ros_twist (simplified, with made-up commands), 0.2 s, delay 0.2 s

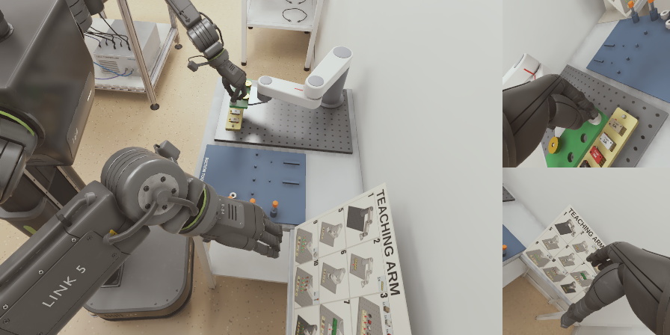R 443 -300 355, 0 0 -100, 100 0 0, 81, tips 13 -10 103, 18 89 104, 3 90 105, -11 90 102, -24 88 86. L 441 248 125, 0 0 -100, -88 48 0, 0, tips 12 -43 101, 20 -38 104, 5 -46 103, -8 -34 52, -17 -33 47. Base. Camera 439 -487 807, 5 57 -82, 100 -5 2

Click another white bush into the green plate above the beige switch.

right_twist: {linear: {x: -0.002, y: -0.001, z: 0.001}, angular: {x: 0.00, y: 0.00, z: 0.00}}
right_gripper: {position: 0.081}
right_thumb: {thumb_x: 0.000, thumb_y: 0.000, thumb_z: 0.000}
right_index: {index_x: 0.000, index_y: 0.000, index_z: 0.000}
right_middle: {middle_x: 0.000, middle_y: 0.000, middle_z: 0.000}
right_ring: {ring_x: 0.000, ring_y: 0.000, ring_z: 0.000}
right_little: {little_x: 0.000, little_y: 0.000, little_z: 0.000}
left_twist: {linear: {x: -0.004, y: 0.000, z: -0.023}, angular: {x: 0.00, y: 0.00, z: 0.00}}
left_gripper: {position: 0.000}
left_thumb: {thumb_x: 0.000, thumb_y: 0.000, thumb_z: 0.000}
left_index: {index_x: 0.000, index_y: 0.000, index_z: 0.000}
left_middle: {middle_x: 0.000, middle_y: 0.000, middle_z: 0.000}
left_ring: {ring_x: -0.005, ring_y: -0.005, ring_z: 0.000}
left_little: {little_x: -0.001, little_y: -0.005, little_z: -0.002}
cmd_vel: {linear: {x: 0.000, y: 0.000}, angular: {z: 0.00}}
